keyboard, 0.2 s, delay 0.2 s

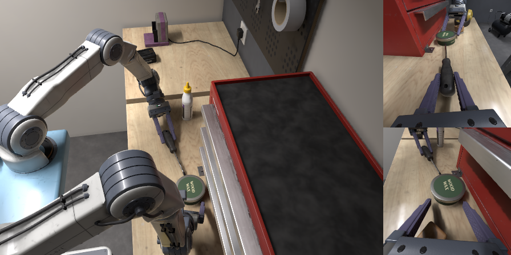R 4 874 486, 11 64 76, 99 0 -14, 80. L -71 874 754, 32 52 -79, -93 0 -37, 33. Camera 900, 1 73 68, 100 -2 0

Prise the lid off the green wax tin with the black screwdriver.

R> d1 f1 w4 L> d2 s5 x33
